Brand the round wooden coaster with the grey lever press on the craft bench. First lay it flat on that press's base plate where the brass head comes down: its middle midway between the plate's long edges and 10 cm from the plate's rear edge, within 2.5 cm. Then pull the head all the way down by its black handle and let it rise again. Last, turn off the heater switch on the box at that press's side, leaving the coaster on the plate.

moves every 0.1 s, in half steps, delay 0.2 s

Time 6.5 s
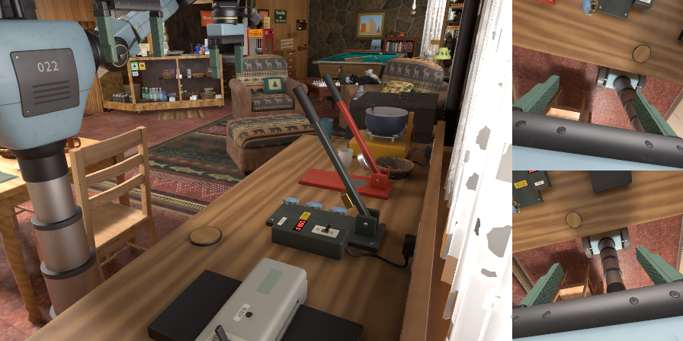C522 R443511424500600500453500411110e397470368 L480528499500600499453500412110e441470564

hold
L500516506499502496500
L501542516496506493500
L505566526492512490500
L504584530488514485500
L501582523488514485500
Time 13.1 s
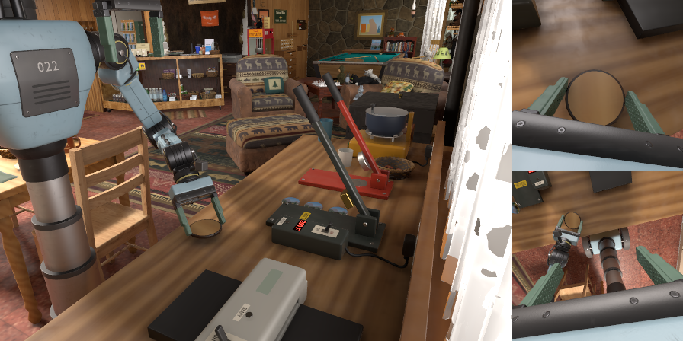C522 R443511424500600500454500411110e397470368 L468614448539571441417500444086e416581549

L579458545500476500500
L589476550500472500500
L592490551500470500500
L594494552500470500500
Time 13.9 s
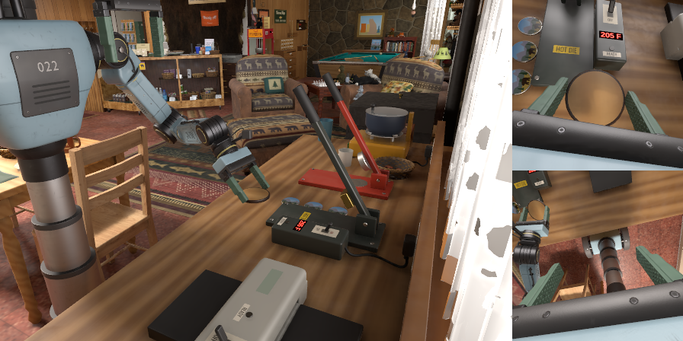C522 R443511424500600500454500411110e397470368 L504603469559571460444500417086e426577549

L545498525500486500500
L522498514500492500500
L506498504
hold
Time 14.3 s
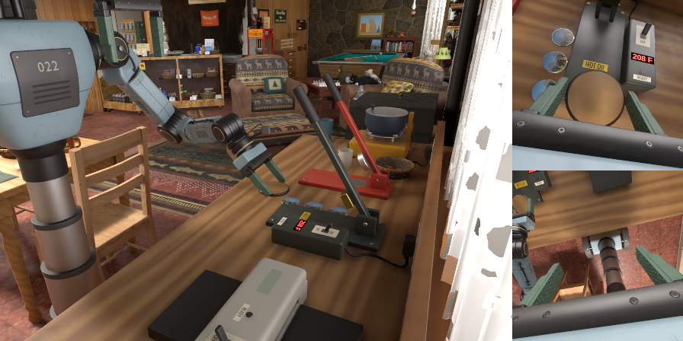C522 R443511424499600500454500411110e397470368 L514602475563571467454500411086e429576547

hold
L518508490
L540514480
L558520472
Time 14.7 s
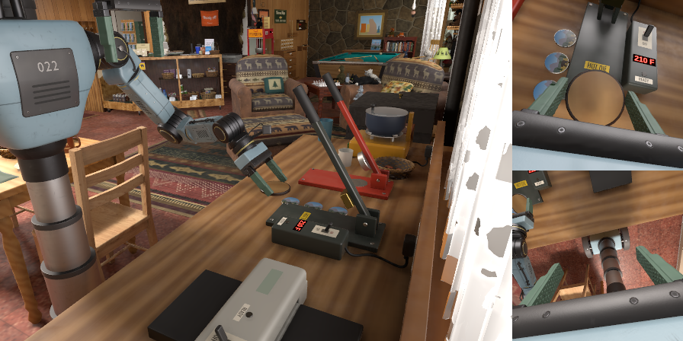C522 R443511424500600500453500411110e397470368 L517603474563571467454500411086e430576545

L569524468
L578528463
L582528461
L584528461
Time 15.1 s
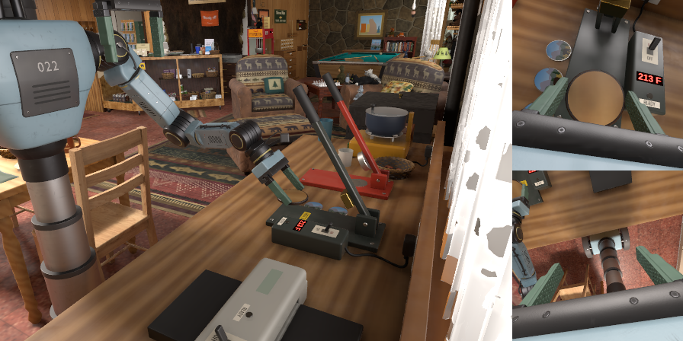C522 R443511424500600500454500411110e397470368 L533609466563571467454499411086e440576533

L582528461502500499500
L572526464
L562522470
L547516477
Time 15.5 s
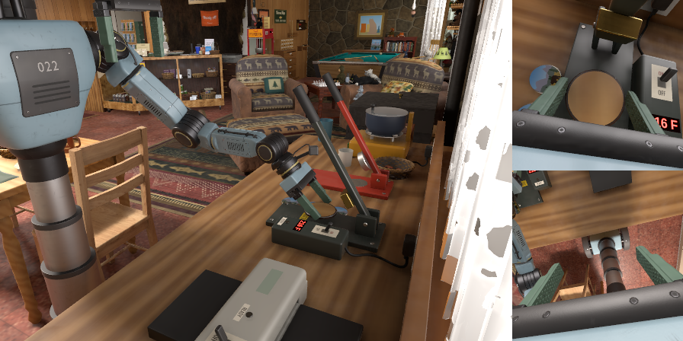C522 R443511424500600500454500411110e397470368 L549614459563571468454500411086e451570516

L533512484
L516506492
hold
hold
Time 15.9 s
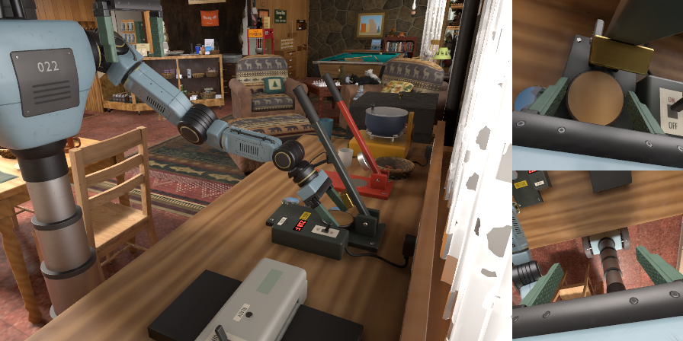C522 R443511424500600500454500411110e397470368 L556617455563571468454500411086e456564507

hold
L500506500
L500510500
L500510500
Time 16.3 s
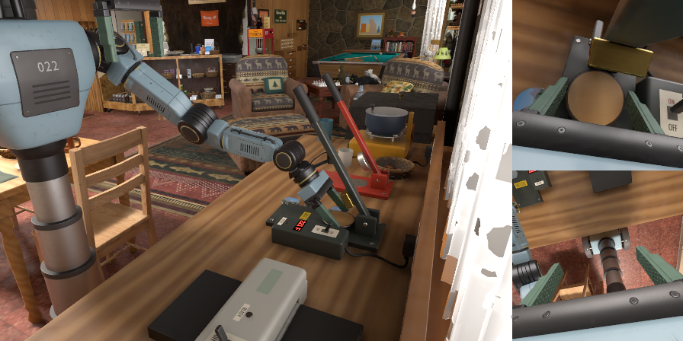C522 R443511424499600500453500411110e397470368 L556617455563571468454500411086e456564506

L500508500
L500510500
L500510500
L500500500
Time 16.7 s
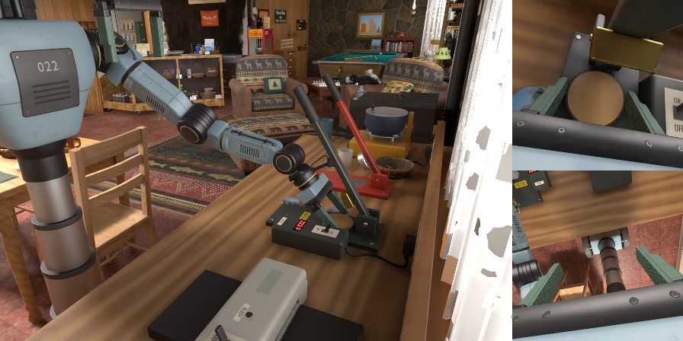C522 R443511424499600500454500411110e397470368 L556619455563571468454500411086e456564506

hold
hold
hold
hold
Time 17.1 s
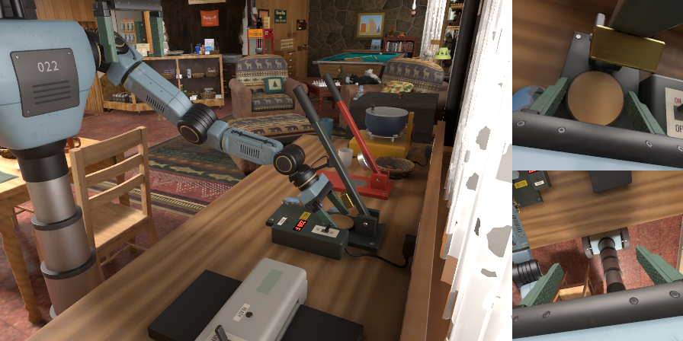C522 R443511424499600500454500411110e397470368 L556619455563571468454500411086e456564506

hold
L500498500500500500510
L496494501
L479486512
